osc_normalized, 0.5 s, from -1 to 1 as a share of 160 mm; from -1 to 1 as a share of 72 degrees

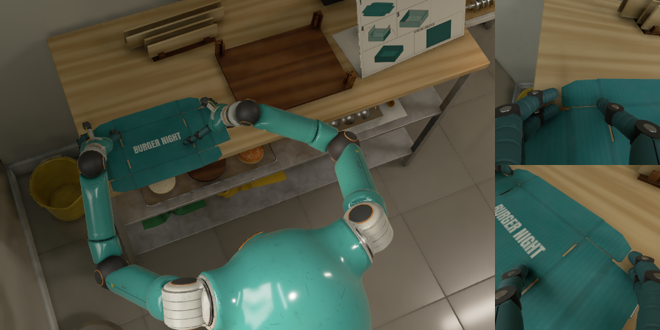R 626 3 18, 49 47 -74, 71 -70 3, 126, tips 0 -75 145, 12 74 147, -12 76 146. L 678 291 27, 69 -21 -69, -14 -98 15, 49, tips 0 34 146, 12 -33 146, -12 -32 146. Base. Camera -224 311 1642, 37 -22 -90, -39 -92 7

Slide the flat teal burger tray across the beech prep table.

[-0.418, -0.083, 0.008, -0.048, 0.072, 0.107, -1.00, 0.000, 0.000, 0.000, 0.000, 0.000, 0.000, 0.000, -0.016, -0.001, -0.374, -0.048, 0.004, -0.024, 0.062, -0.006, 0.21, 0.000, 0.000, 0.000, 0.000, 0.000, 0.000, 0.000, 0.000, 0.000, 0.000, 0.000, 0.000]
